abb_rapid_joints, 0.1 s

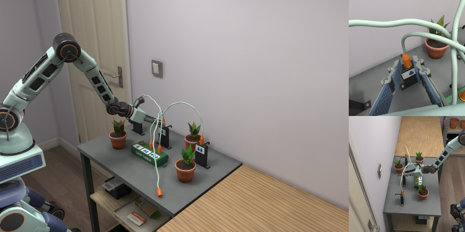R joints 30 40 19 117 10 -36 -22, 676 -166 146, 83 -22 -51, -23 -97 5, 29. Torso joints 341. Camera -211 -1222 827, 62 66 -42, 73 -68 0
MoveAbsJ [29.9,40.4,18.9,117.1,10.4,-36.0,-22.2], vmax, fine, tool0;
g_MoveTo 28.8;
Set_torso [340.9];

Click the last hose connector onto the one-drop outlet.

MoveAbsJ [23.7,35.5,13.1,118.2,17.7,-28.8,-30.4], vmax, fine, tool0;
